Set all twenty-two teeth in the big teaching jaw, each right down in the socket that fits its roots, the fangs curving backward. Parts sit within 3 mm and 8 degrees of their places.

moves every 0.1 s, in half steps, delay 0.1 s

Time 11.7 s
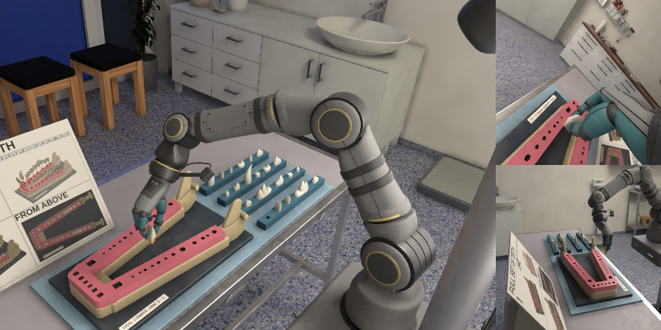C533 R458658422501600500436500423004t513528604i513551605m505538554e545587422

R390556400
R412556419
R435550443
R462536470
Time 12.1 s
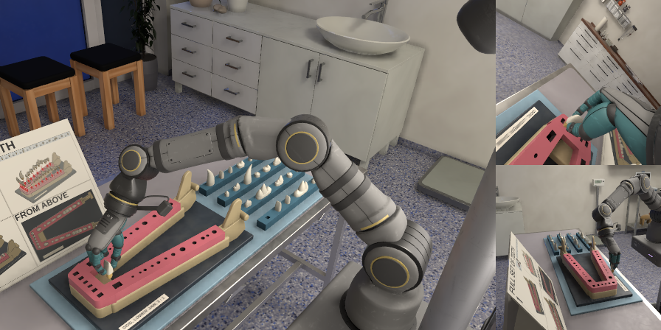C533 R441667406501600500436500423004t513528604i513551605m505538554e530597420

hold
R496506498
hold
hold
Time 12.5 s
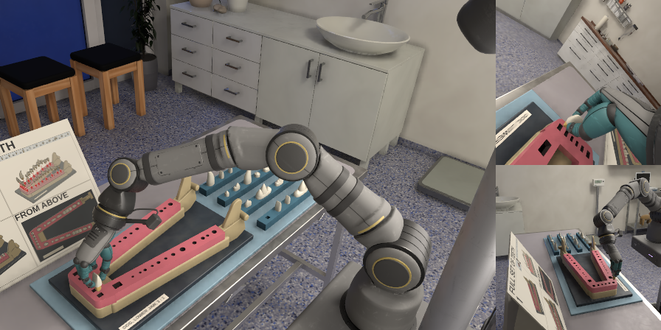C533 R437671403500600500436500423004t513528604i513551605m505538554e526601418

hold
hold
R500498504t502506498
hold
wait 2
